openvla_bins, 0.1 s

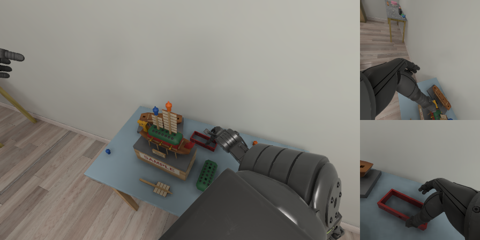R 152 87 742, -37 46 81, 50 -64 59, 73, tips 13 -4 104, 20 82 105, 6 82 105, -8 34 55, -18 33 50. L -316 -110 273, 53 -6 84, 84 9 -53, 81, tips 13 10 103, 18 -89 104, 3 -90 105, -11 -90 102, -24 -88 86. Base. Head -42 47. Camera 667, 0 -68 -73

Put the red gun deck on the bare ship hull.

126 131 132 128 128 128 233 128 128 128 128 128 128 128 128 128 128 128 128 128 128 128 128 128 128 128 128 128 255 128 128 128 128 128 128 128 128 128 128 128 128 128 128 128 128 128 128 128 128
